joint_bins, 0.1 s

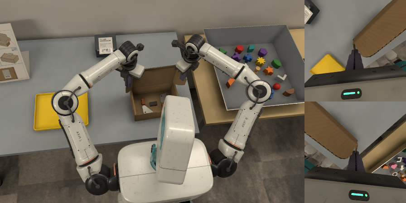R joints 133 30 -117 84 -55 91 8, 490 -180 191, 4 0 -100, 61 -79 3, 2. L joints 127 20 -106 81 -57 93 24, 477 86 193, 4 0 -100, -54 -84 -2, 2. Torso joints 199. Base. Camera -153 149 1250, 44 -14 -89, -15 -99 8

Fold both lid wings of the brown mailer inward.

133 128 125 136 128 120 162 0 132 126 125 134 127 121 159 0 128 128 128 128
